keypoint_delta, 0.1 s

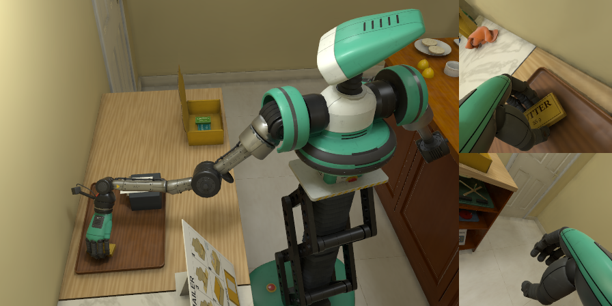R 534 1104 1604, -19 97 17, -72 -26 64, 42, tips 15 19 124, 21 75 126, 4 75 126, -13 75 122, -27 77 110. L -431 1220 900, 0 100 0, 20 0 98, 36, tips 16 -21 124, 21 -73 125, 3 -73 125, -13 -72 121, -27 -69 109. Base. Camera 2126, 0 66 75, 100 0 0

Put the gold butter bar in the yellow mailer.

R500500500497499503504501497t500499500i500499500m500500500r500500500l500500500 L502486501497499485503499515t502473492i500517496m500508498r500504499l500499500 B500500500
